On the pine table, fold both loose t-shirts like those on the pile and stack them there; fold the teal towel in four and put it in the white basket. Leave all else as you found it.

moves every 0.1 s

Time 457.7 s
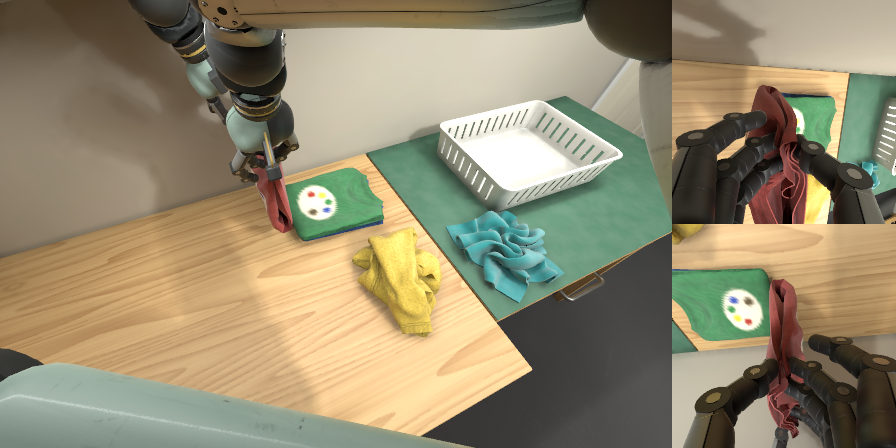C552 R469581350486592536407500464004t500487645i523531646m500509649r477503646e548506299 L456581384527593525588465534006t500513646i523475647m500490649r477498646e391514306 E510552

hold
hold
hold
hold
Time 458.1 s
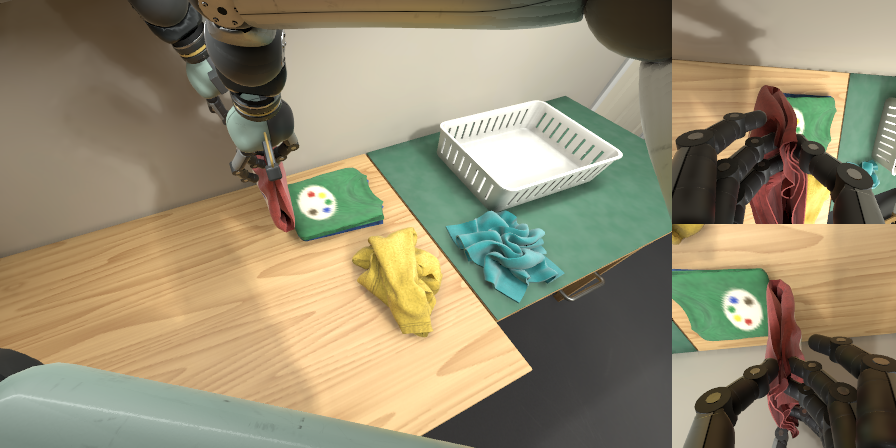C552 R469581350486592536407500464004t500487645i523531646m500509649r477503646e548506299 L456581384527593525588465534006t500513646i523475647m500490649r477498646e391514306 E510552

hold
hold
hold
hold
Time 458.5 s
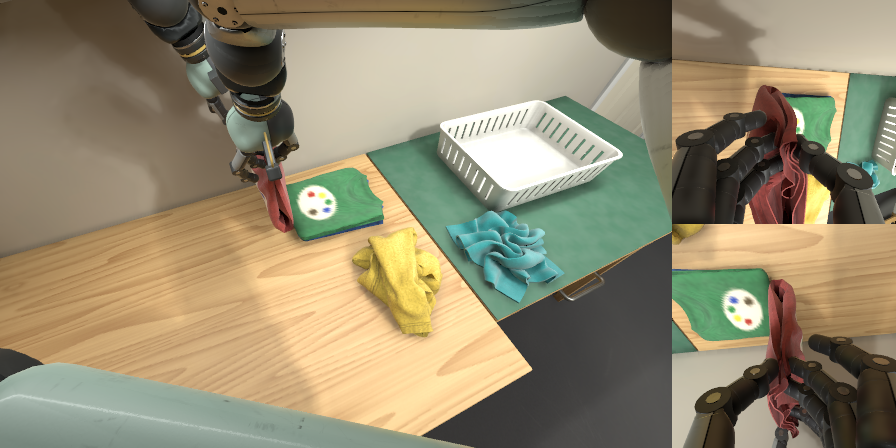C552 R469581350486592536407500464004t500487645i523531646m500509649r477503646e548506299 L456581384527593525588465534006t500513646i523475647m500490649r477498646e391514306 E510552

hold
hold
hold
hold
